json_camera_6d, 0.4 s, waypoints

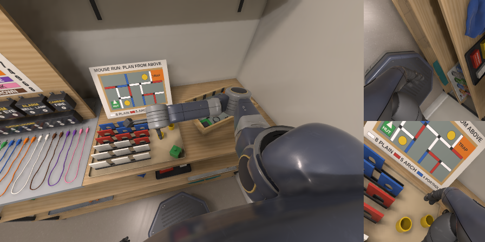R -111 29 595, 0 61 79, -22 -77 60, 96, tips 15 -12 123, 23 106 124, 6 106 125, -10 40 66, -22 39 60. L -256 571 545, 87 -29 40, 31 -31 -90, 96, tips 15 12 123, 21 -106 124, 4 -106 125, -13 -107 122, -28 -104 102. Base. Head -25 52. Camera 1466, 0 -61 -79
{"right": {"position": [-0.111, 0.029, 0.595], "rotation": [-0.975, 0.176, -0.134, -0.221, -0.770, 0.598], "gripper": 0.096, "thumb": [0.015, -0.012, 0.123], "index": [0.023, 0.106, 0.124], "middle": [0.006, 0.106, 0.125], "ring": [-0.010, 0.040, 0.066], "little": [-0.022, 0.039, 0.060]}, "left": {"position": [-0.256, 0.571, 0.545], "rotation": [-0.383, -0.905, 0.185, 0.307, -0.314, -0.899], "gripper": 0.096, "thumb": [0.015, 0.012, 0.123], "index": [0.021, -0.106, 0.124], "middle": [0.004, -0.106, 0.125], "ring": [-0.013, -0.107, 0.122], "little": [-0.028, -0.104, 0.102]}, "base": [0.000, 0.000, 0.000], "head": [-0.430, 0.912]}

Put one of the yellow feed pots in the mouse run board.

{"right": {"position": [-0.114, 0.026, 0.599], "rotation": [-0.965, 0.210, -0.159, -0.263, -0.761, 0.592], "gripper": 0.095, "thumb": [0.015, -0.007, 0.124], "index": [0.023, 0.097, 0.125], "middle": [0.006, 0.100, 0.125], "ring": [-0.010, 0.041, 0.067], "little": [-0.021, 0.040, 0.061]}, "left": {"position": [-0.256, 0.571, 0.545], "rotation": [-0.383, -0.905, 0.185, 0.306, -0.314, -0.899], "gripper": 0.096, "thumb": [0.015, 0.012, 0.123], "index": [0.021, -0.106, 0.124], "middle": [0.004, -0.106, 0.125], "ring": [-0.013, -0.107, 0.122], "little": [-0.028, -0.104, 0.102]}, "base": [0.000, 0.000, 0.000], "head": [-0.434, 0.913]}
